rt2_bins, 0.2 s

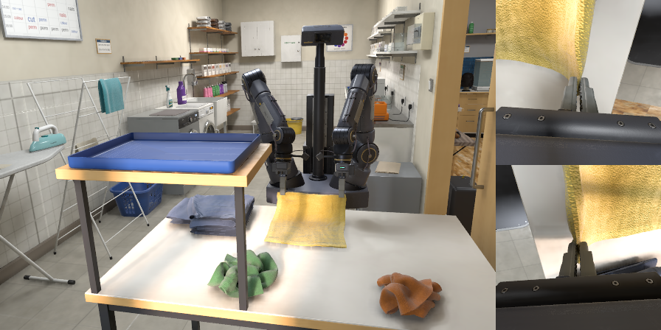R 379 -117 892, 21 0 -98, 98 0 21, 4. L 379 110 893, 21 0 -98, -98 0 -21, 4. Base. Camera 1853 92 1415, -94 -22 -27, -22 97 -3

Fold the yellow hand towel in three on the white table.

0 133 128 127 129 134 128 243 133 128 127 128 132 128 243 128 128 128
